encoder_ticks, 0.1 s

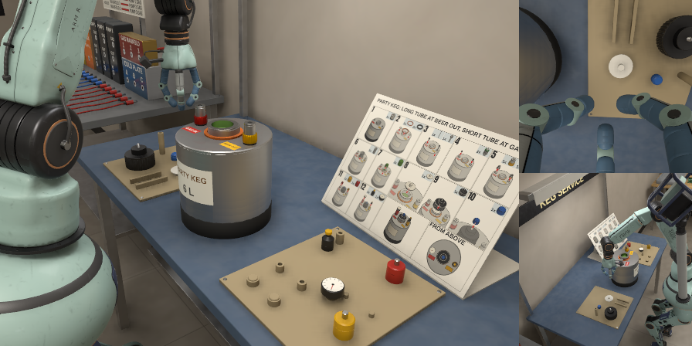R joints -37 14 102 -7 57 -23, 364 272 216, 0 -1 -100, 45 89 -1, 27, tips 0 -22 146, 19 11 146, -19 11 146. Torso joints 222. Base. Camera -136 -755 556, 53 73 -43, 81 -59 1
1629,2209,3206,1965,2693,1790,27,0,-22,146,19,11,146,-19,11,146,222,0,0,2048

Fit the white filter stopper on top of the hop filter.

1614,2272,3213,1957,2620,1834,28,0,-22,146,19,11,146,-20,11,146,222,0,0,2048
